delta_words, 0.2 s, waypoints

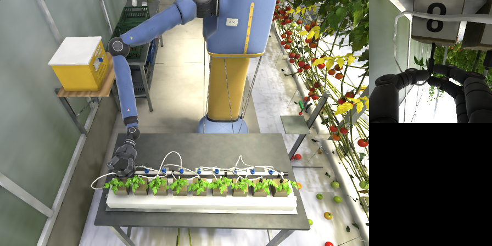R -381 1061 546, -18 7 -98, 98 7 -18, 1, tips 0 -14 159, 15 14 161, -15 4 160. Base. Camera 2056, -3 77 64, 100 4 0

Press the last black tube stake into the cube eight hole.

R right 2 down 24 away 6 tipnear 1 close 1t500521485i500481489m500483488 B500500500
